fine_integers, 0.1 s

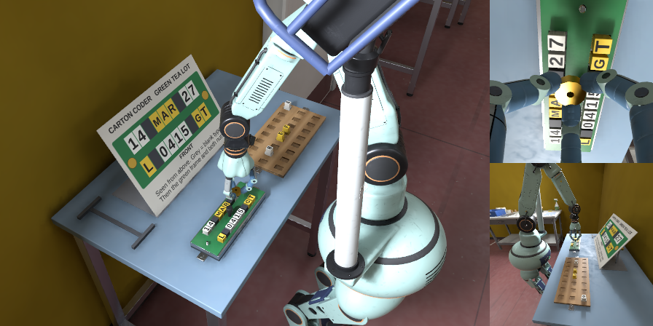R 270 194 85, 0 0 -100, -97 24 0, 21, tips 0 -19 146, 15 9 146, -17 9 146. Base. Camera -329 809 1049, 48 -52 -71, -74 -68 0
26999,19445,8472,-19335,24748,-18,2102,0,-1888,14577,1521,859,14607,-1681,924,14612,0,0,0

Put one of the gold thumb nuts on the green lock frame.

27468,15243,8372,-21313,23056,-153,626,0,-800,14091,43,98,13830,-100,34,13811,0,0,0
